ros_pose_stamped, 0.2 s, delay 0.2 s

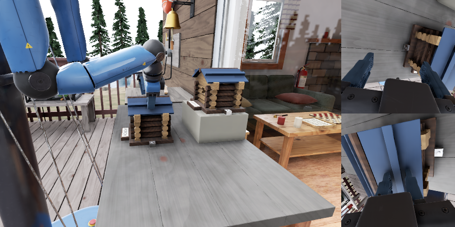R 393 23 165, 0 48 -88, 1 -88 -48, 29. L 391 317 159, 15 -40 -90, 1 -91 41, 94. Base. Camera 314 -715 362, 20 93 -31, 98 -21 2
right_pose: {position: {x: 0.3926, y: 0.0228, z: 0.1652}, orientation: {x: -0.969, y: -0.003, z: 0.001, w: 0.246}}
right_gripper: {position: 0.0285}
left_pose: {position: {x: 0.3913, y: 0.3166, z: 0.1590}, orientation: {x: 0.975, y: 0.023, z: 0.074, w: 0.206}}
left_gripper: {position: 0.0940}
base: {forward: 0.0000, left: 0.0000, turn_left: 0.000}

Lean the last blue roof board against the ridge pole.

right_pose: {position: {x: 0.3919, y: 0.0197, z: 0.1730}, orientation: {x: -0.969, y: -0.003, z: 0.001, w: 0.246}}
right_gripper: {position: 0.0360}
left_pose: {position: {x: 0.3914, y: 0.3167, z: 0.1590}, orientation: {x: 0.975, y: 0.023, z: 0.074, w: 0.206}}
base: {forward: 0.0001, left: 0.0001, turn_left: 0.000}
